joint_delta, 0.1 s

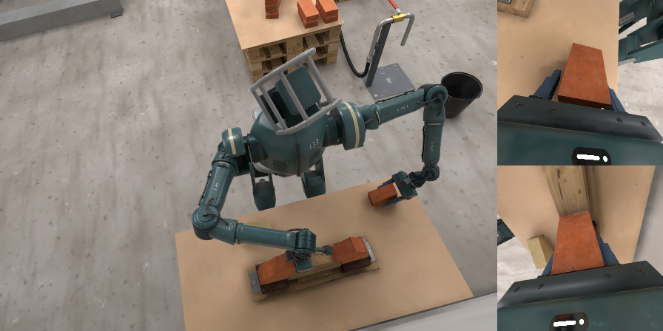R joints 106 25 -101 96 -78 91 -22, 451 -91 223, 0 -12 -99, 100 4 0, 54. L joints 44 101 -91 108 -36 53 -123, 227 373 37, 1 -71 -70, -100 -1 0, 70. Torso joints 377. Base. Camera 679 -173 1338, -50 0 -86, 19 97 -12

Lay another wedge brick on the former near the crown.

R497505500503498495498518 L499503504505493498508460 B500500500
